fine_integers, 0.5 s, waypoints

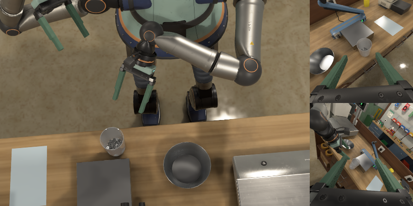R 242 -289 1285, 78 44 -44, 61 -69 39, 80. L 366 -159 1094, 61 -38 -70, -55 -84 -2, 80. Camera 870 -59 2355, -37 -2 -93, 7 100 -5
24240,-28858,128462,-23354,-12221,-16456,8000,36556,-15917,109441,26034,-7844,11058,8000

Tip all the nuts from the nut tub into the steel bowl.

24227,-28871,128462,-23331,-12221,-16463,8000,38189,-20451,103610,28158,-4680,10139,8000
